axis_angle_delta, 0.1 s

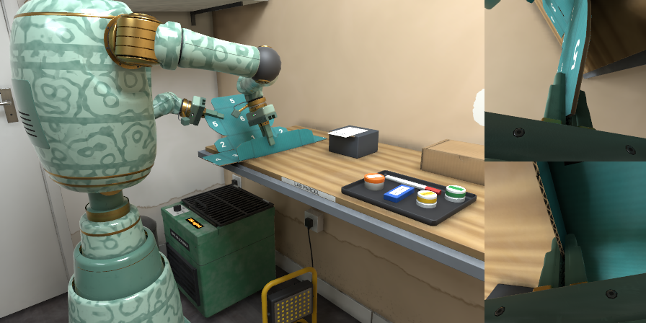R 525 -176 59, 9 -34 -94, 13 94 -32, 3. L 499 65 123, 81 -48 -34, 9 67 -74, 2. Base. Camera -337 -1040 396, 61 73 -31, 75 -66 -5

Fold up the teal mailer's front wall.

right position: -0.4 -1.7 -0.1; rotation: 0.99 -0.12 0.00 23.6; gripper: 0.1
left position: -0.1 0.0 -0.1; rotation: 0.92 -0.18 0.35 0.5; gripper: 0.0
base: 0.0 0.0 0.0
